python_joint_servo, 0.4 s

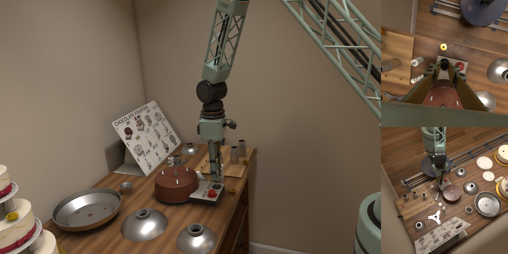R joints 26 37 122 0 21 -31, 606 -276 99, 0 0 -100, -9 100 0, 26. Torso joints 103. Camera 286 709 665, 37 -87 -33, -93 -36 -7
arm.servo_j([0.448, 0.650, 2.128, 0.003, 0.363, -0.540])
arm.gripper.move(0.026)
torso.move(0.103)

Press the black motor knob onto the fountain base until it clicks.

arm.servo_j([0.449, 0.664, 2.132, 0.008, 0.342, -0.546])
arm.gripper.move(0.015)
